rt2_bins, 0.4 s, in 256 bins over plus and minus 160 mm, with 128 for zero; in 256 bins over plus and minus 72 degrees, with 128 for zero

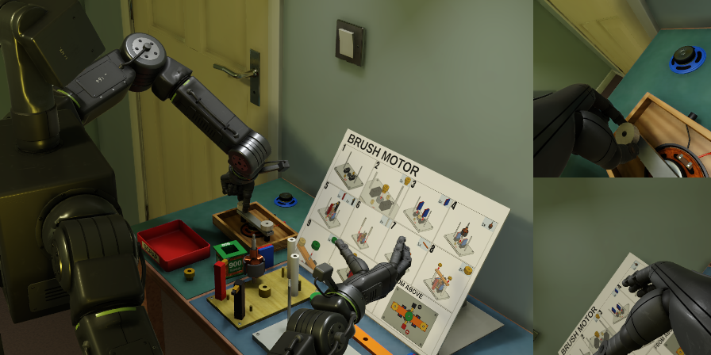R 506 -222 249, 43 89 16, 90 -43 1, 81, tips 13 -10 103, 18 89 104, 3 90 105, -11 90 102, -24 88 86. L 524 307 54, 0 0 -100, -13 -99 0, 11, tips 12 -23 104, 14 -55 105, 6 -38 53, -8 -36 47, -18 -35 43. Base. Camera -98 -1059 884, 40 80 -45, 90 -45 0

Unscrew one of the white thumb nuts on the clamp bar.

0 128 129 128 128 128 128 0 128 128 128 128 128 128 128 128 128 128 128 128 128 128 128 128 128 128 128 128 129 255 128 128 128 128 127 129 128 128 128 128 128 128 128 128 128 128 128 128
